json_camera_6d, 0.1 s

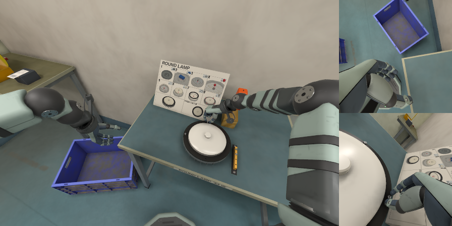R 210 41 711, -4 71 70, -83 -41 38, 5, tips 12 27 105, 13 51 105, 5 37 61, -8 34 54. L -229 85 542, 69 21 69, 64 -62 -45, 56, tips 13 -5 104, 17 -74 105, 3 -74 105, -11 -74 102. Base. Camera 1455, 0 -68 -73
{"right": {"position": [0.210, 0.041, 0.711], "rotation": [-0.557, 0.566, -0.607, -0.830, -0.413, 0.375], "gripper": 0.005, "thumb": [0.012, 0.027, 0.105], "index": [0.013, 0.051, 0.105], "middle": [0.005, 0.037, 0.061], "ring": [-0.008, 0.034, 0.054]}, "left": {"position": [-0.229, 0.085, 0.542], "rotation": [-0.340, -0.756, 0.560, 0.640, -0.622, -0.451], "gripper": 0.056, "thumb": [0.013, -0.005, 0.104], "index": [0.017, -0.074, 0.105], "middle": [0.003, -0.074, 0.105], "ring": [-0.011, -0.074, 0.102]}, "base": [0.000, 0.000, 0.000]}

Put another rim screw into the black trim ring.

{"right": {"position": [0.210, 0.039, 0.709], "rotation": [-0.557, 0.566, -0.608, -0.830, -0.414, 0.375], "gripper": 0.004, "thumb": [0.012, 0.027, 0.105], "index": [0.013, 0.051, 0.105], "middle": [0.005, 0.037, 0.061], "ring": [-0.008, 0.034, 0.054]}, "left": {"position": [-0.229, 0.085, 0.542], "rotation": [-0.340, -0.756, 0.560, 0.639, -0.622, -0.452], "gripper": 0.056, "thumb": [0.013, -0.005, 0.104], "index": [0.018, -0.074, 0.105], "middle": [0.003, -0.073, 0.105], "ring": [-0.010, -0.074, 0.102]}, "base": [0.000, 0.000, 0.000]}
